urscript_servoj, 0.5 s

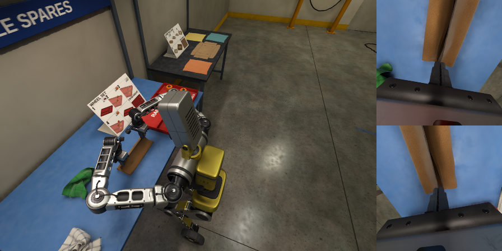R joints 103 31 -93 99 -78 92 -23, 436 -102 80, 0 0 -100, 100 0 0, 2. L joints 104 34 -94 100 -77 91 -25, 436 120 79, -1 -1 -100, -100 0 1, 2. Torso joints 310. Base. Camera -131 475 1005, 25 -63 -74, -93 -37 0
servoj([1.8061, 0.5478, -1.6292, 1.7246, -1.3601, 1.6036, -0.4011]) # right
rq_move(251) # right
servoj([1.8191, 0.6006, -1.6491, 1.7459, -1.3508, 1.5950, -0.4309]) # left
rq_move(251) # left
set_torso([0.310])
set_base([0.000, 0.000, 0.0000])

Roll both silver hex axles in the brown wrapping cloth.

servoj([1.7866, 0.4509, -1.6411, 1.4538, -1.3844, 1.6188, -0.5745]) # right
rq_move(255) # right
servoj([1.7916, 0.4950, -1.6539, 1.4678, -1.3771, 1.6137, -0.6019]) # left
rq_move(255) # left
